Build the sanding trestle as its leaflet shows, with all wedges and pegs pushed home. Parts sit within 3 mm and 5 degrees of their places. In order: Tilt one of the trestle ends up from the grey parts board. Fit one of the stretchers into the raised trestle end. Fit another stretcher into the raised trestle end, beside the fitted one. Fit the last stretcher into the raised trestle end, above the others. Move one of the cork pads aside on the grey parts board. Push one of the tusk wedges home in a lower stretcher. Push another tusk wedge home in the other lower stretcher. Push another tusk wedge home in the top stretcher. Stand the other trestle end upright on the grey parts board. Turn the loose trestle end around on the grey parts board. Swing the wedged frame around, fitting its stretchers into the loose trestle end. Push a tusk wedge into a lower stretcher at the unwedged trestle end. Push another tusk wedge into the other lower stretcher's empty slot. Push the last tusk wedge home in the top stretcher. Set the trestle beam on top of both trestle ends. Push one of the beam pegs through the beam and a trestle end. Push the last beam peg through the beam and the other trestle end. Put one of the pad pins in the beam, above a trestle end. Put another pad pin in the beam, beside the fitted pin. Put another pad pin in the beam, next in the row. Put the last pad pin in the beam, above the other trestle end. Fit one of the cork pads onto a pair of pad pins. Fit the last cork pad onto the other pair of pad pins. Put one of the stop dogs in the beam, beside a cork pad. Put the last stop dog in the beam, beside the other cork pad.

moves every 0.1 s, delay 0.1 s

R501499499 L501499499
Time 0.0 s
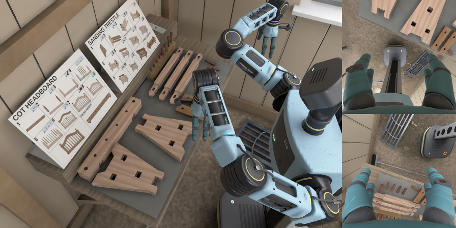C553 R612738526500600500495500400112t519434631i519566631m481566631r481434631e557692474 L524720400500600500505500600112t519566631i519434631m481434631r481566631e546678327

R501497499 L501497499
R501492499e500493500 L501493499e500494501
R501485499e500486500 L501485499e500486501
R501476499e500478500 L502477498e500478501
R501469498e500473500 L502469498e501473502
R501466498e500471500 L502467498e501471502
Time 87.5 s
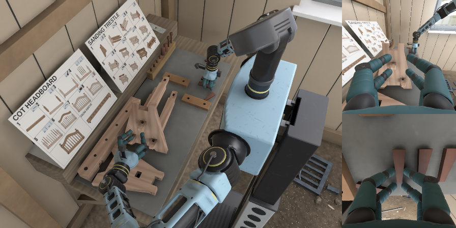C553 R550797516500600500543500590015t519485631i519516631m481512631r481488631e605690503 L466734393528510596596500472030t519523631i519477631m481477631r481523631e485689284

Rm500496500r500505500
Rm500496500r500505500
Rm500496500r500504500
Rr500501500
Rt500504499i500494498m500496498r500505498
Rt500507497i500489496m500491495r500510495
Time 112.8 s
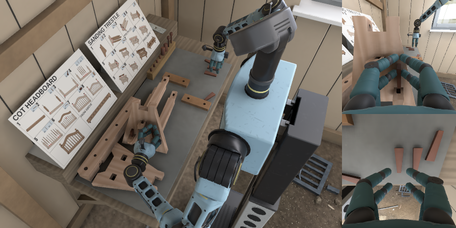C553 R560785538500600500542500591029t518477631i519523631m481523631r481477631e605678504 L478758417527505596596500473000t519508631i519492631m481490628r481510628e513739307

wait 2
R500512499 L500502499
R499524500 L500505500
R499534499500500501500 L500507500
R500535499 L500507499
R501526499 L500507498
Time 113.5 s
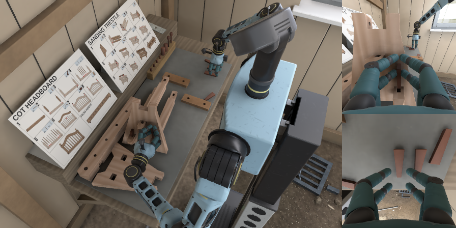C553 R560792538500600499542501591029t518477631i519523631m481523631r481477631e605683505 L478760417527505596596500473000t519508631i519492631m481490628r481510628e513740308

L500507497
hold
R500501498 L500503498
hold
hold
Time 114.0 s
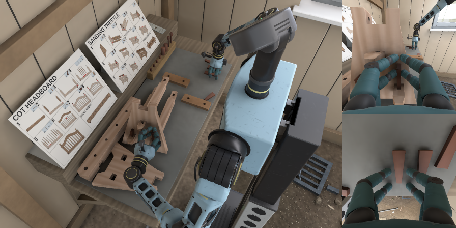C553 R560797538500600500542500591029t518477631i519523631m481523631r481477631e604689504 L478762416527505596596500473000t519508631i519492631m481490628r481510628e513740309

hold
Ri500501501
hold
hold
Rt500499500 L500500500
Rm500500501
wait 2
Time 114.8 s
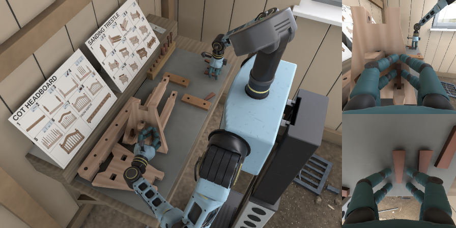C553 R560797538500600500542500591030t518477631i519523631m481523631r481477631e604689504 L478762417527505596596500473000t519508631i519492631m481490628r481510628e513740309

Rt500505500i500495500m500495500r500504500 L501501501
L502503503
Rt500505500i500494500m500494500r500504500 L502505503
Rt500505500i500495500r500504500 L501506502
Rt500505500i500495500m500494500r500504500 L501506500
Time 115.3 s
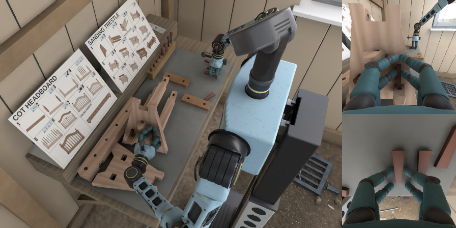C553 R560797538500600500542500591020t518482631i519518631m481521631r481481631e603689504 L478763418527505596596500473000t519508631i519492631m481490628r481510628e513740310

Rt500505500i500495500m500494500r500504501 L501507499
Rt500501500i500499500m500494500r500504501
Rm500494499r500505500
Rm500494500r500506500 L501501500
R501502499500500500500m500494500r500506500
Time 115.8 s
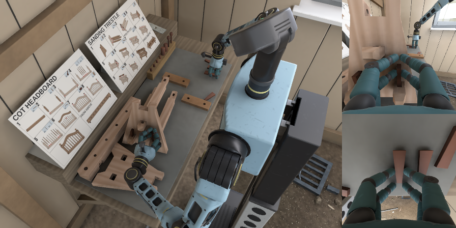C553 R560797538500600500542500591016t518485631i519517632m481513631r481488631e603689504 L478765417527505596596500473000t519508631i519492631m481490628r481511628e513741311

Rm500495500r500506500
Rm500494500r500506500
Rm500494500r500506500
Rt500504499i500494498m500497498r500503498
Rt500507497i500489496m500493496r500507496
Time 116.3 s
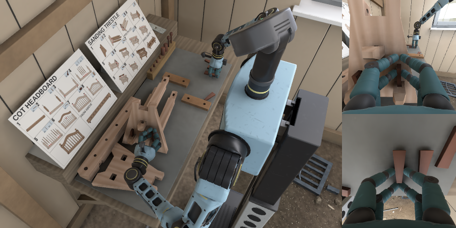C553 R560797537500600500542500591015t518485631i519516631m481507632r481493632e603689504 L478765417527505596596500473000t519508631i519492631m481490628r481511628e513741311

Rt500510496i500485494m500489493r500511494 L501497501
R501501500r500511494 L501495501e497498497
Rt500508497i500487495m500490495 L501494501
hold
hold
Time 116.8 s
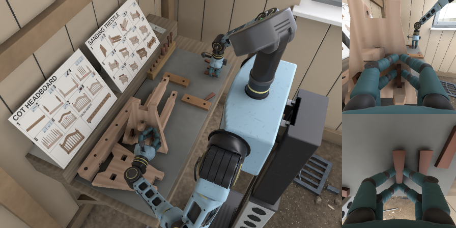C553 R560797538500600500542500591012t518487631i519515631m481506630r481494630e604689504 L478764418527505596596500473000t519508631i519492631m481490627r481511628e513740310

hold
hold
hold
L501500499505499499500
L501500498510498499500
L501500496515498498500
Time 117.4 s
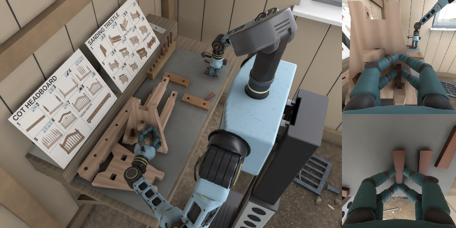C553 R560797538500600500542500591012t518487631i519515631m481506630r481494630e604689504 L478764417526503596596500474000t519508631i519492631m481490628r481511628e514741311

L501500496517498498500
L501500496517498498500
L501500496516497498500
L501500497512498498500
hold
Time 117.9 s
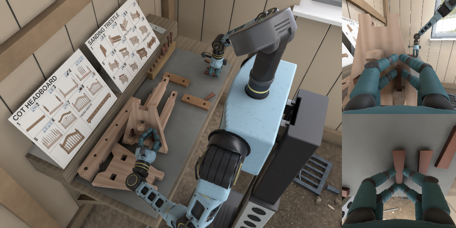C553 R560797538500600500542500591012t518487631i519515631m481506630r481494630e604689504 L478764416523482596597502477000t519508631i519492631m481490628r481511628e518744317

L500500499
hold
hold
hold
L501500498504499499500
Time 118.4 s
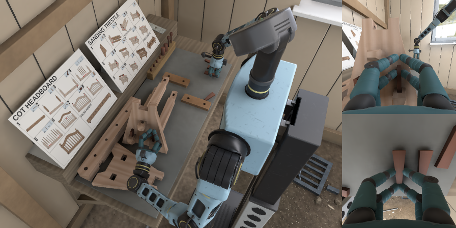C553 R560797538500600500542500591012t518487631i519515631m481506630r481494630e603689504 L478764416523478595597503477000t519508631i519492631m481490628r481511628e518744318

L500501497507499498500
L500502497510499497500
L500503497510499497500
L500502498508500498500
hold
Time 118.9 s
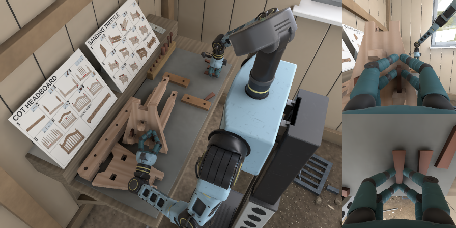C553 R560797538500600500542500591012t518487631i519515631m481506630r481494630e603689504 L478764415521470593598502478000t519508631i519492631m481490628r481511628e519745322

hold
L501500500501500500500
hold
hold
hold
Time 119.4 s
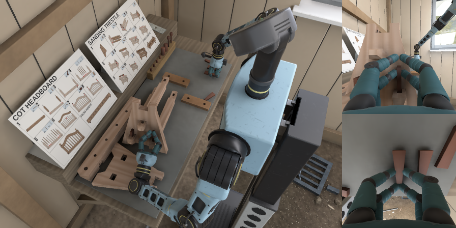C553 R560797538500600500542500591012t518487631i519515631m481506630r481494630e603689504 L478764415521466592598502478000t519508631i519492631m481490628r481511628e519745324

L500500499
hold
L501502500
L501504502
L502506502
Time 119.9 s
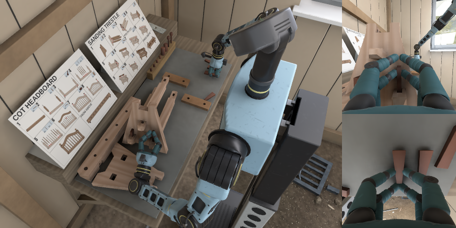C553 R560797538500600500542500591012t518487631i519515631m481506630r481494630e603689504 L478765415521466592598502478000t519508631i519492631m481490628r481511628e518745324

L501507501
L501507499
L500506499
L500506499
hold
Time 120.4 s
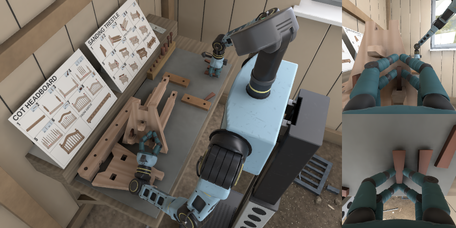C553 R560797538499600500542500591012t518487631i519515631m481506630r481494630e603689504 L478766415521465591598503479000t519508631i519492631m481490628r481511628e518745326

R497500499 L497501499500500500500
hold
L497502499500500499500
hold
hold
L496501500
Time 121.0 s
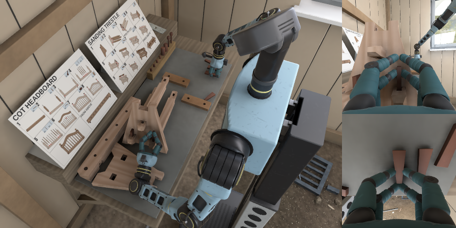C553 R560797538499600500542500591012t518487631i519515631m481506630r481494630e603689504 L478766415521465591598504478000t519508631i519492631m481490628r481511628e517745326

L496498499
Rm500491495r500509495 L497495499500500500500
L498491498
L500491499
Rm500492496
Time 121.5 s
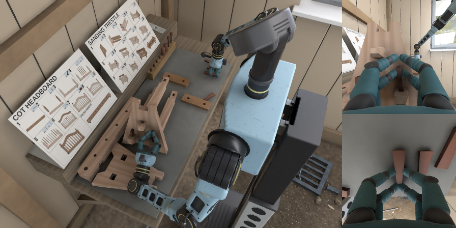C553 R559797538500600500542500591012t518487631i519515631m481506629r481494630e604689504 L477765415521465591598503478000t519508631i519492631m481490628r481511628e518745325

hold
Rr500508496
hold
Rr500509496 L501499499497500501500
Rm500491496 L502499500493500501500
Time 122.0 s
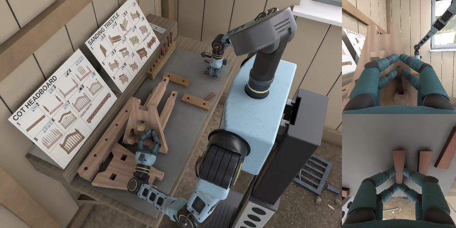C553 R560797538500600500542500591012t518487631i519515631m481506629r481494630e603689504 L477763415521466591598503478000t519508631i519492631m481490628r481511628e518745324

L502498500488501502500
L502498501486501503500
Rr500510496 L502498501485501503500
L503498501485501503500
L503499501485501503500
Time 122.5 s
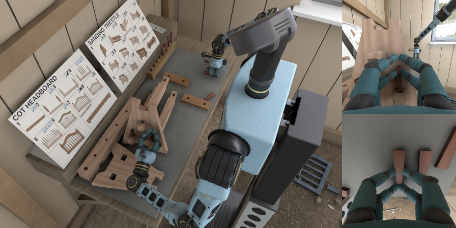C553 R560797538500600500542500591012t518487631i519515631m481506630r481494630e603689504 L478763416523483596597502477000t519508631i519492631m481490628r481511628e518744317

L503498501484501503500
L502498500484501503500
L502498500485501502500
L502498500488501502500
L501499500492501501500
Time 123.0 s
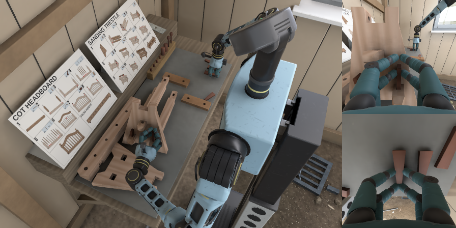C553 R560797538500600500542500591012t518487631i519515631m481506630r481494630e603689504 L479763417525502597597501475000t519508631i519492631m481490628r481511628e516741311

hold
hold
hold
hold
L499504499498500499500
L498509499497500498500
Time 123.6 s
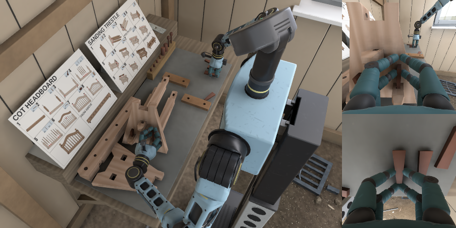C553 R560797538500600500542500591012t518487631i519515631m481506630r481494630e603689504 L479763417525507596597500475000t519508631i519492631m481490628r481511628e514740309

L498514498497500498500
L499516497
L500516497
L500514498
hold
